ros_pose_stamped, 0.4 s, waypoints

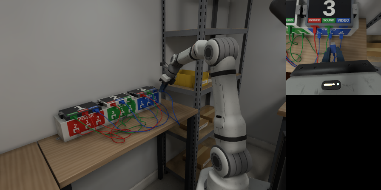R 480 -391 160, 49 -12 -86, -26 -97 -1, 18. Camera 94 611 481, 44 -84 -31, -89 -45 -5
pose: {position: {x: 0.4798, y: -0.3915, z: 0.1596}, orientation: {x: 0.956, y: -0.128, z: 0.261, w: 0.029}}
gripper: {position: 0.0178}

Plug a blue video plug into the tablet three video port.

pose: {position: {x: 0.5188, y: -0.4444, z: 0.1321}, orientation: {x: 0.948, y: -0.178, z: 0.261, w: 0.046}}
gripper: {position: 0.0000}
